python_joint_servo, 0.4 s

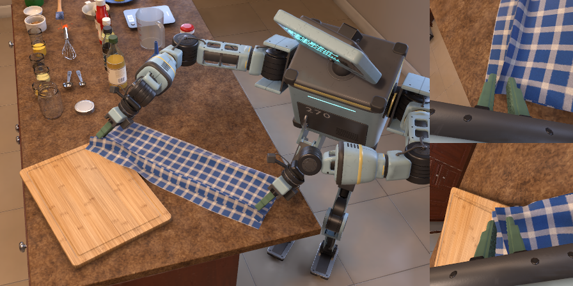R joints 136 75 -103 84 55 -68 -72, 596 -652 63, 48 -51 -71, -86 -12 -50, 18. L joints 132 18 -99 92 -102 49 -16, 604 -57 44, 44 -47 -77, -87 1 -50, 18. Torso joints 353. Camera 1617 272 1273, -66 -32 -68, -47 88 3
right.servo_j([2.373, 1.302, -1.799, 1.473, 0.955, -1.195, -1.249])
right.gripper.move(0.018)
left.servo_j([2.300, 0.308, -1.734, 1.606, -1.775, 0.852, -0.275])
left.gripper.move(0.018)
torso.move(0.353)

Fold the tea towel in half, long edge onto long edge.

right.servo_j([2.387, 1.221, -1.799, 1.347, 1.031, -1.338, -1.426])
right.gripper.move(0.044)
left.servo_j([2.276, 0.288, -1.670, 1.487, -1.513, 0.959, -0.440])
left.gripper.move(0.044)
